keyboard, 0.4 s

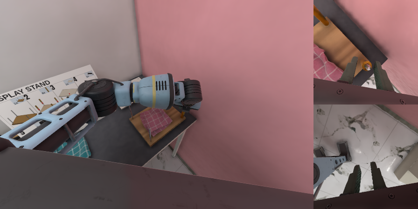R 313 887 -124, 1 100 0, 99 -1 -15, 22. L 151 470 376, 13 91 40, 96 -1 -29, 36. Base. Head 8 50. Camera 1389, 0 77 64, 100 0 0

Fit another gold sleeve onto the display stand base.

L> r16 w1
